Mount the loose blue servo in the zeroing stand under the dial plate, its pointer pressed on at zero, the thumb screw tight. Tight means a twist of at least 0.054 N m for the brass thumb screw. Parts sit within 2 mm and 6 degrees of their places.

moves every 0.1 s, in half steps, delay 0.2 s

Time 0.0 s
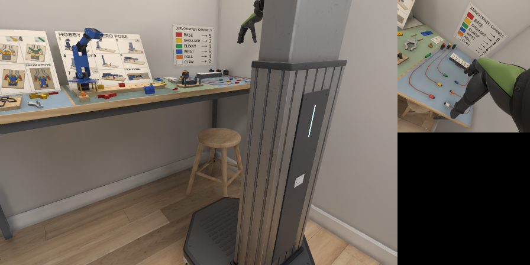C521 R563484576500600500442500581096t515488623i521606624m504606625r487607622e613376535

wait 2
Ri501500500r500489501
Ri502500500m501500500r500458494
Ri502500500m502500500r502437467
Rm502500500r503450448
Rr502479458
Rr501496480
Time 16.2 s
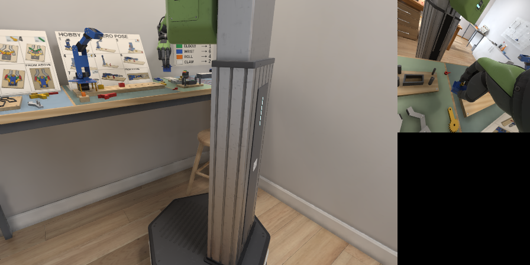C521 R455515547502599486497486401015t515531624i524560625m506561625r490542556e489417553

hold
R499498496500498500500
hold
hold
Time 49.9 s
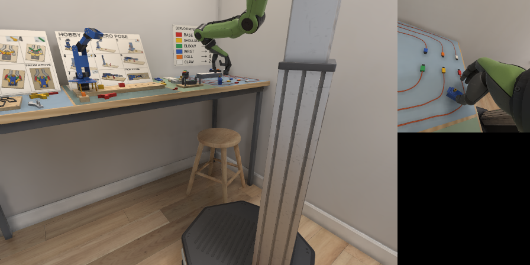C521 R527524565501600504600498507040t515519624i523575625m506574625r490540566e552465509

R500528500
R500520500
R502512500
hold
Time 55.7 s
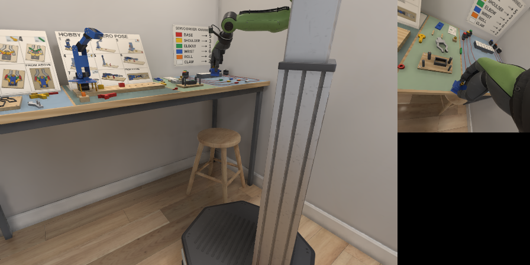C521 R517518528494600492475506597015t516532624i524562625m506561625r490543556e598462487

R487490466514452499500
R489490472512460499500
R493492479510470500500
R497496488506484499500
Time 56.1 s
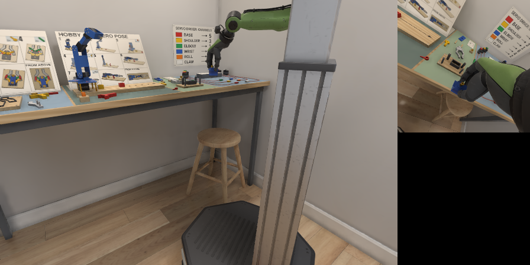C521 R514516521497600500443499582015t515532624i524562625m506561625r490543556e602460484

R499498494502494500500
hold
hold
B501500500
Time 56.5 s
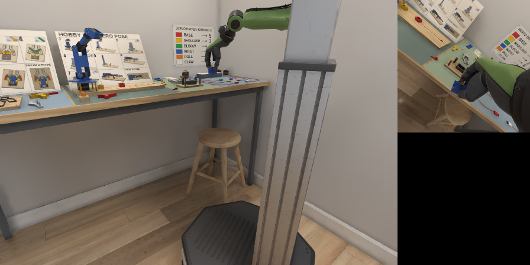C521 R513515519498600504432495573015t515532624i524562625m506561625r490543556e603460482

R500500500 B508500497
B522500493
B537500489
B550500488
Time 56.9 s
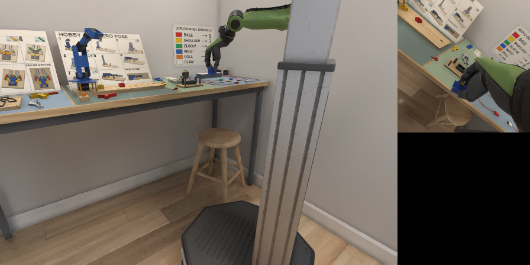C521 R513515519497600504432495573015t515532624i524562625m506561625r490543556e603460482

B558500485
B562499482
B560499480
B553500482
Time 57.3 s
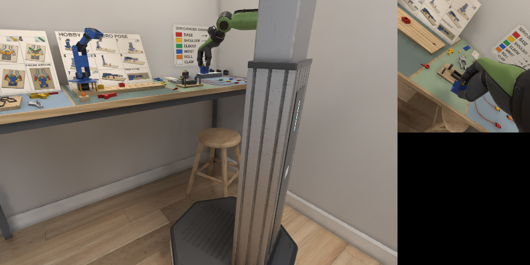C521 R501515531498600504435495576015t515532624i524562625m506561625r490543556e590460490

B542500487
B528500490
B513500495
hold
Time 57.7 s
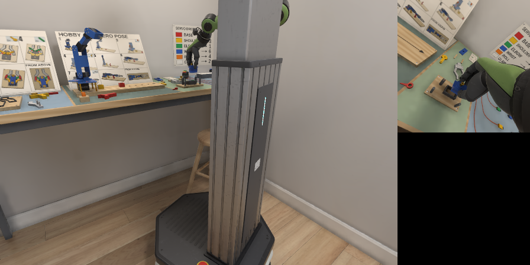C521 R488516545498600504439496579015t515532624i524562625m506561625r490543556e575460499

hold
hold
hold
hold
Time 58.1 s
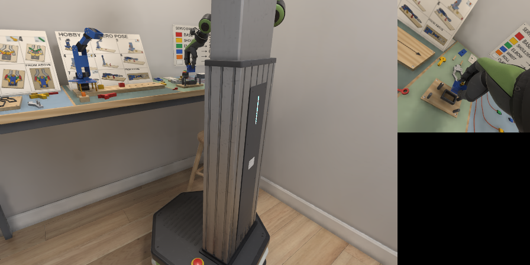C521 R487515546498600504440495580015t515532624i524562625m506561625r490543556e572460501

hold
hold
R499508498500500494500
R497520497498502488500
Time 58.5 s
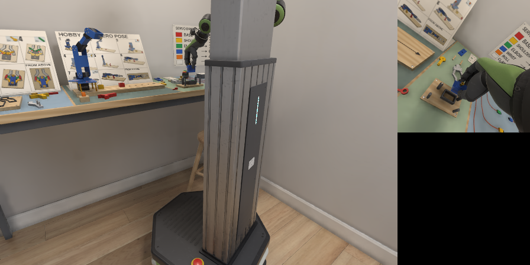C521 R487515546498600504440495580015t515532624i524562625m506561625r490543556e572460501

R494532496495502487500
R495538498495502491500
R497534499
R500526500497500499500
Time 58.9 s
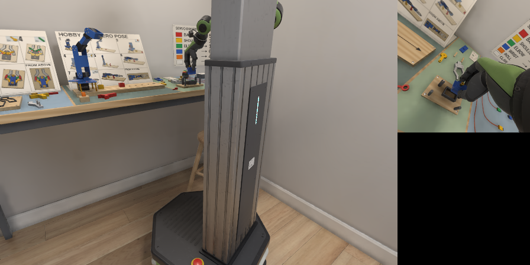C521 R487519546504600503441500580015t515532624i524562625m506561625r490543556e568464497

R500520500
R500516500
R500510500
R500506500
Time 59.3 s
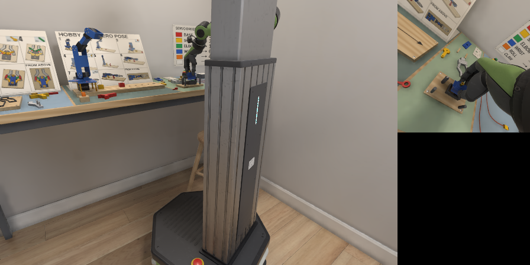C521 R486525546506600501441503581015t515532624i524562625m506561625r490543556e565467495

hold
R497502499
R494500500
R494500500500500500500t502516495m500491496
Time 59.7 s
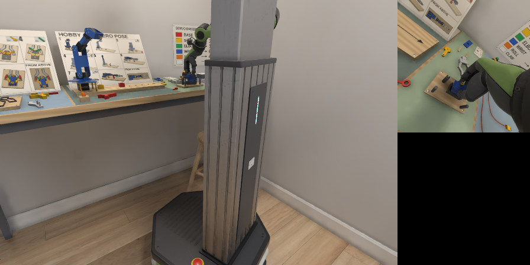C521 R486527546506600500441503581015t515532624i524562625m506561625r490543556e564467494

R496500500501500502500
R500502500501500504500
R502506499500500506500
R504510499500500506500
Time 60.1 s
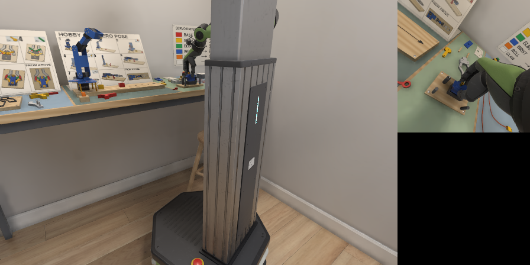C521 R485527546506600500441503580015t515531624i524561625m507561625r490543556e563468494

R506512500500500506500
R506512500500500506500
R504512500
R502512499500500504500
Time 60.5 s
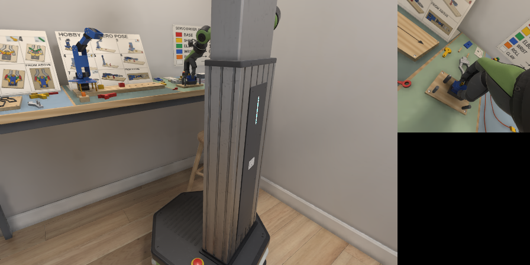C521 R486529546502600501441500580015t515531624i524561625m507561625r490543556e565466494

R500510500
R500506500
R500502500
hold
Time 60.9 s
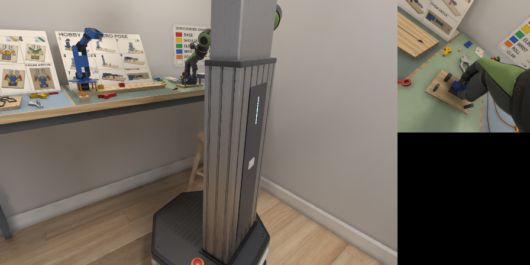C521 R486531546499600501441499581015t515531624i524561625m507561625r490543556e566466493

hold
Rt501508498i499495499m500496498
Rt500501500i500499500m500499500
Rt500499500i500502500m500501500
Rt500497500i500503500m500503500
Rt500497500i500504500m500504500
Rt500492500i500507500m500509500r500499502
Rt500494500i500506500r500499505
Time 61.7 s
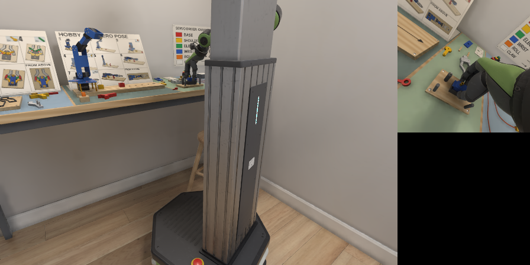C521 R486531546499600501441499581020t515529624i524564625m507563625r490543556e566466493

Rr500499506
Ri500502500r500499506
Rr500499505
R500492500r500499504
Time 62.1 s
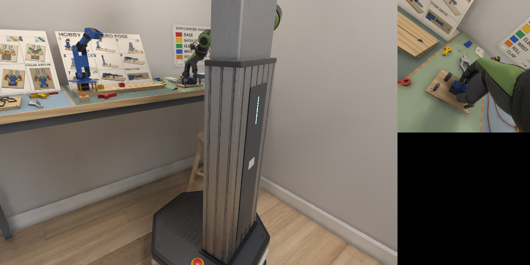C521 R486532546499600501441499581034t515522624i524570625m507572625r490541561e566466493

R500480500
R500464500502500499500
R500448500
R499440498502502499500
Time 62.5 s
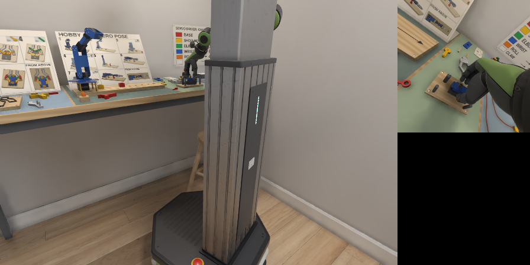C521 R486529546499600501441498581035t515522624i524571625m507572625r490540566e567465494

R499442498503502501500
R500460500
R500480500
hold
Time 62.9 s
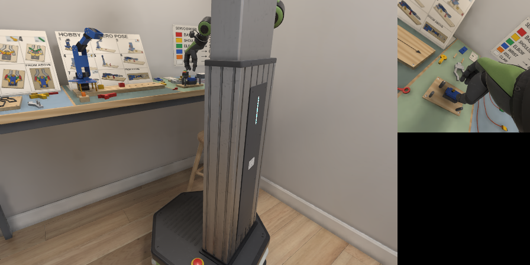C521 R486517546498600503442497581035t515522624i524571625m507572625r490540566e571462498

R499500498
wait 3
Rt500497501i500505501m499496498
Rt499486502i497516502m498483487
Rt500475500i494527500m499476471
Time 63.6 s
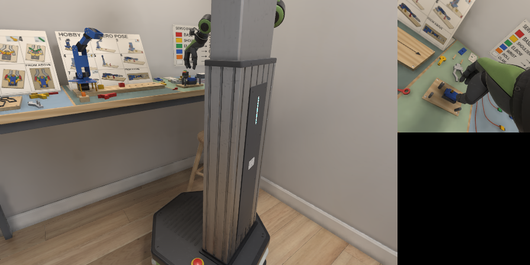C521 R486516546498600503442497581035t515522624i524571625m507572625r490540566e571461499

Rt500472498i493527498m500478457
Rt500479497i494518496
Rt500489498
Ri499502499m500499494
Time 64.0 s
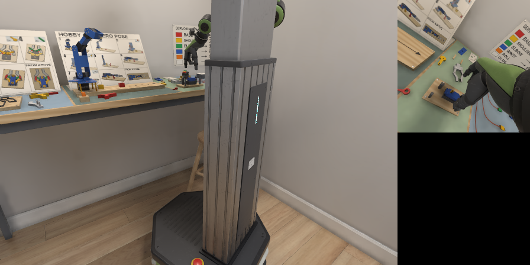C521 R486516546498600503442497581059t515499625i518598626m505546594r490540566e571461499

Rm501500496
B501500502
Rm500501498 B509500511
R501500502 B524501528
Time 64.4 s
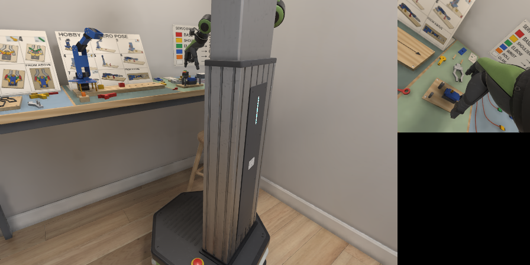C521 R486516546498600503442497581070t515488623i515603625m506543576r490540566e571461499

R495502504 B540502546
B551503557
R488504503 B554503560
B549502555
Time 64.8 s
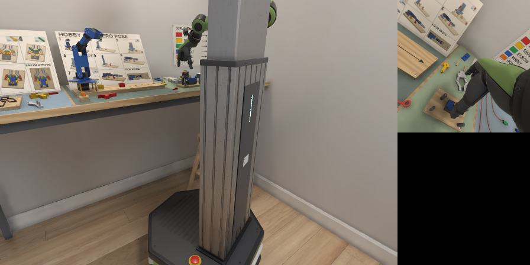C521 R473516548497600503436496577070t515488623i515603625m506544574r490540566e560461509

B537501542
B521501524
hold
R508496499
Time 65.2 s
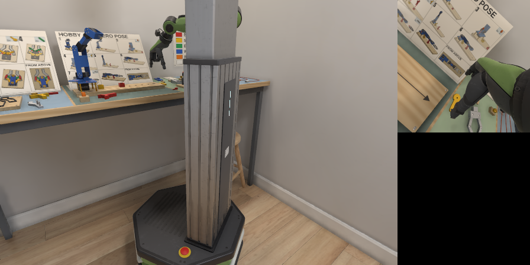C521 R438517553498600502425497566070t515488623i515603625m506544574r490540566e532461526

hold
hold
hold
hold
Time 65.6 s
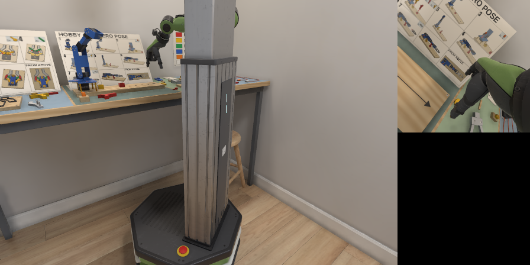C521 R436516552497600502424496565070t515488623i515603625m506544574r490540566e529461528

hold
hold
hold
hold
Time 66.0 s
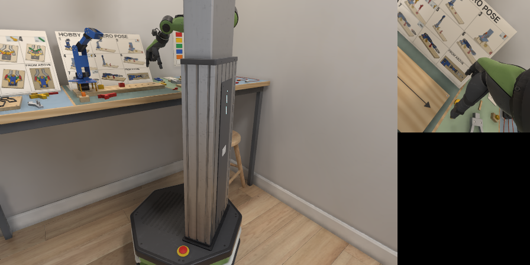C521 R436516552498600502424497565070t515488623i515603625m506544574r490540566e529461528

hold
R505510524504494502500t500508502i500496501
R512520551511488505500t500516501i499488501
R521528584515478508500t500515499
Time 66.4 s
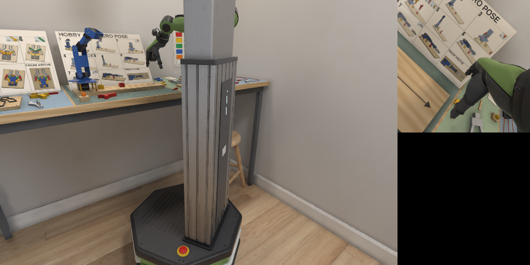C521 R436516552498600502424497565070t515488623i515603625m506544574r490540566e529461528

R526526608515472510500t500510495i500493498
R531516619515466510500t500504496i500496495
R531504619511462511500t500502496i500497494
R533486615507458509500t500500502i500499500
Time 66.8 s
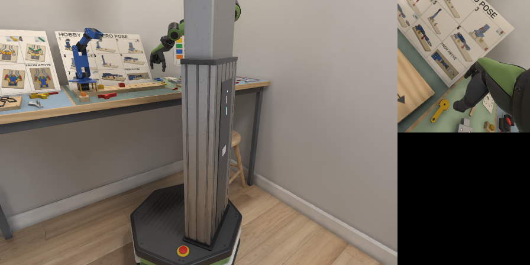C521 R439521568492599511416487553047t515505623i515590626m506544574r490540566e533450542

R533470611505458506500t501500500i500500498
R530452603500456502500t499501499
R525438596498454500500t499501498
R520420588494454497500t499500498
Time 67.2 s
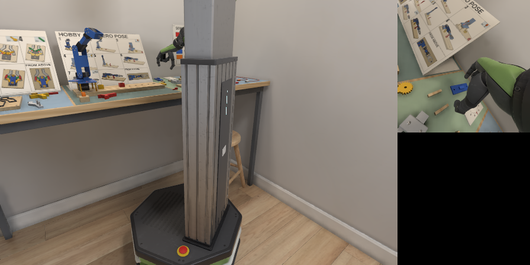C521 R446519592482598513406480527045t515506621i515587622m506544574r490540566e530429563

R513406577491454493500
R505394564487454489500
R498386553487456487500
R488380540484458484500
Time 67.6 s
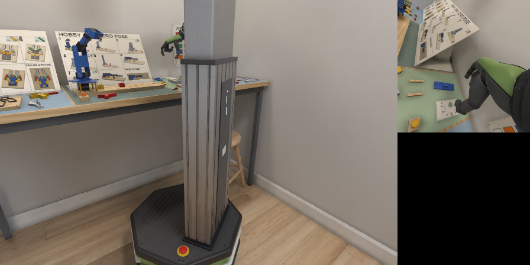C521 R450503611482598503402482495043t515507619i515586620m506544574r490540566e517408577

R483380528484460482500
R481398514486468483500
R485424506490476487500
R492460499493488493500
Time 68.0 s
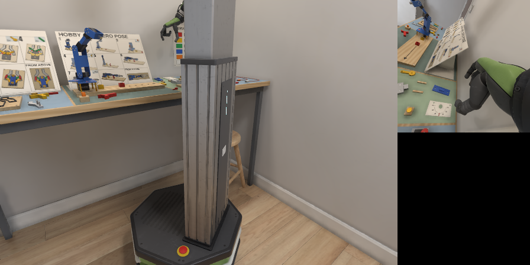C521 R449479620493599489406490468044t515507618i515587620m506544574r490540566e499392584

hold
R502500498
hold
hold
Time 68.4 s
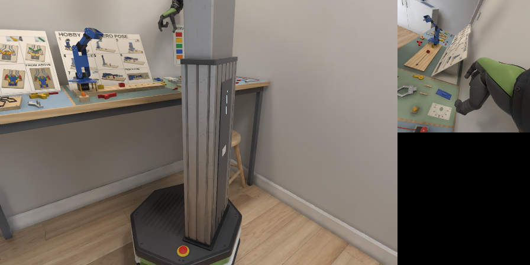C521 R447469620501599484409494458044t515507618i515587620m506544574r490540566e491387585

hold
R500502500
R502508500e498508500
R502520500e498520500
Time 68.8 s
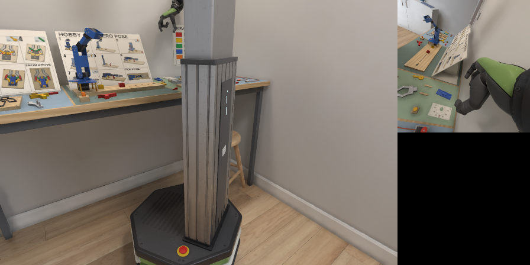C521 R447469620501599484409494458044t515507618i515587620m506544574r490540566e491387585

R500530500e498532500
R498540500e498538500
R498548500e498544500
R500556500e500548500
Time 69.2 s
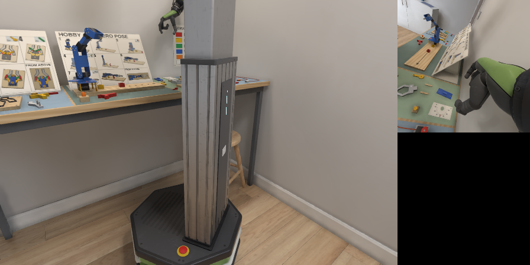C521 R448473620501599484409494458044t515507618i515587620m506544574r490540566e492391585

R500558500e500548500
R500552500e498546500
R498548502e498546500
R498546502e498546500
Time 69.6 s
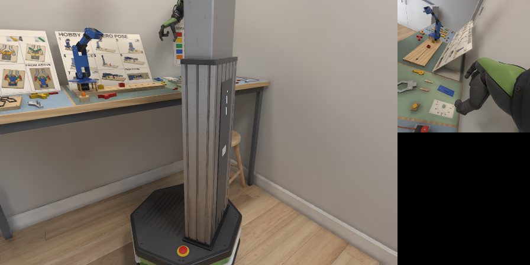C521 R447484620501599485409494458044t515507618i515587620m506544574r490540566e492401585

R498548502e498546500
R498550500e498546500
R500550500e498546500
R500548502e498546500
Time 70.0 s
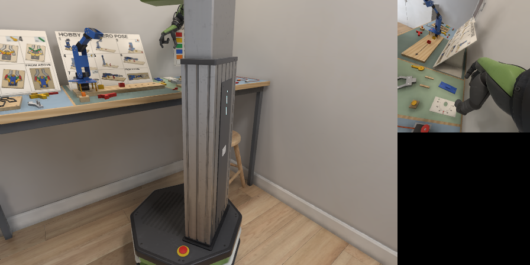C521 R447493620501599485409494458044t515507618i515587620m506544574r490540566e492411585

R500548502e498546500
R498550502e498546500
R498548500e498546500
R498548500498498500500e498546500
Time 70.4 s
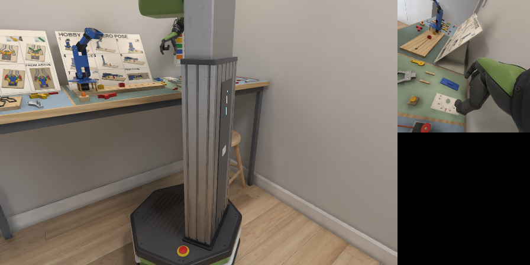C521 R448504620501599485409494458044t515507618i515587620m506544574r490540566e492421585

R498548502e498546500
R500550502e498546500
R500550502e500546500
R500546502e500546500
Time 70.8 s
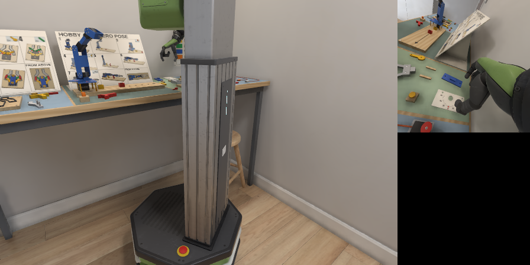C521 R447514620501599485409495458044t515507618i515587620m506544574r490540566e492431585

R498540502e498546500
R498532500e498540500
R498522500e498526500
R500510500
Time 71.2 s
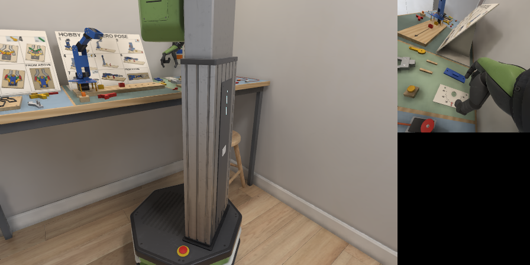C521 R448523620501599485409494458044t515507618i515587620m506544574r490540566e491441585

hold
hold
hold
hold
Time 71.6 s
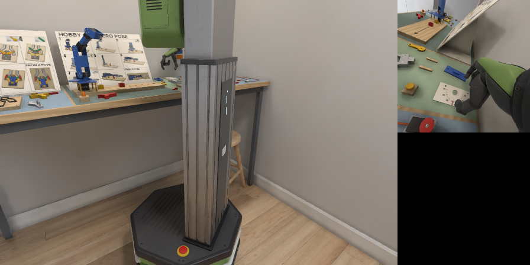C521 R447526620501599484410494458044t515507618i515587620m506544574r490540566e491444585

R500514498502502496500
R502528496503504492500
R502544496507506491500
R500550496509508491500
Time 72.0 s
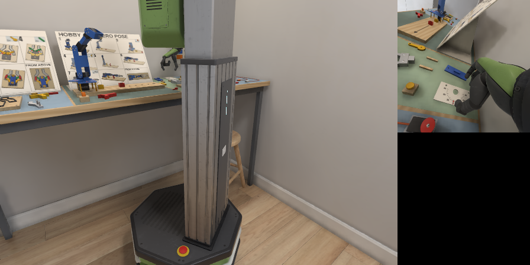C521 R448528620503599485409496459044t515507618i515587620m506544574r490540566e491444585

R500548496511506495500
R500538498512504501500
R500528498510502503500
R500520498508500503500
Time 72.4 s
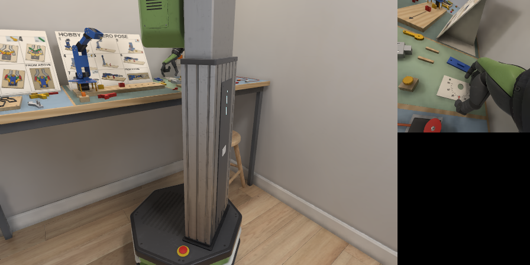C521 R448537619507599491407503463044t515507618i515587620m506544574r490540566e490445585

R500510498504500502500
R502508500
hold
hold
